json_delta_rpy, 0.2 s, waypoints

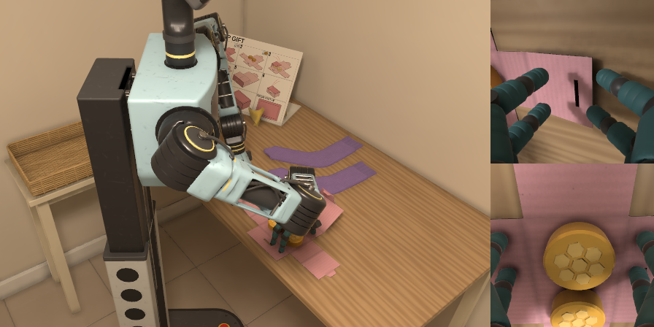R 346 72 14, 0 0 -100, -82 -57 0, 110, tips 18 -63 131, 19 63 131, -19 63 132, -19 -63 131. L 200 245 43, 18 -30 -94, -48 80 -35, 40, tips 18 28 131, 19 -28 131, -19 -28 131, -19 21 128. Base. Camera 141 -906 1032, 4 79 -61, 100 -4 3

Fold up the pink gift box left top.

{"right": {"position": {"x": -0.7, "y": -0.9, "z": -7.2}, "rotation": {"roll": -0.1, "pitch": 0.1, "yaw": -0.3}, "grip": 0.85, "thumb": {"thumb_x": 0.1, "thumb_y": 1.5, "thumb_z": 0.3}, "index": {"index_x": 0.0, "index_y": -3.9, "index_z": 1.5}, "middle": {"middle_x": 0.0, "middle_y": -3.1, "middle_z": 0.0}, "ring": {"ring_x": 0.0, "ring_y": 2.3, "ring_z": 0.7}}, "left": {"position": {"x": 16.2, "y": -4.4, "z": -14.8}, "rotation": {"roll": -3.3, "pitch": -1.6, "yaw": 5.0}, "thumb": {"thumb_x": 0.0, "thumb_y": 0.1, "thumb_z": 0.0}, "index": {"index_x": 0.0, "index_y": -0.1, "index_z": -0.1}, "middle": {"middle_x": 0.0, "middle_y": 0.2, "middle_z": -0.1}, "ring": {"ring_x": 0.0, "ring_y": 5.3, "ring_z": 1.6}}, "base": {"forward": -0.1, "left": 0.0, "turn_left": 0.0}}
